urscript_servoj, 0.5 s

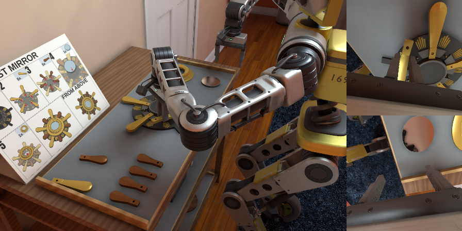R joints 108 52 -107 133 -84 81 -10, 315 -171 875, 0 0 -100, 100 -2 0, 90. L joints 70 55 -68 110 -99 99 107, 419 245 847, 0 1 -100, 82 -57 0, 20. Torso joints 319. Base. Camera 63 972 1457, 32 -73 -60, -91 -41 1
servoj([1.8889, 0.9108, -1.8732, 2.3263, -1.4665, 1.4060, -0.1772]) # right
rq_move(46) # right
servoj([1.2193, 0.9608, -1.1884, 1.9176, -1.7343, 1.7266, 1.8758]) # left
rq_move(209) # left
set_torso([0.319])
set_base([0.000, 0.000, 0.0000])

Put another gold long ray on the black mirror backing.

servoj([1.8890, 0.9098, -1.8728, 2.3263, -1.4659, 1.4061, -0.1763]) # right
servoj([1.2407, 0.6383, -1.2557, 1.9562, -1.7744, 1.7743, 1.9197]) # left
rq_move(255) # left
set_base([0.000, 0.000, 0.0001])
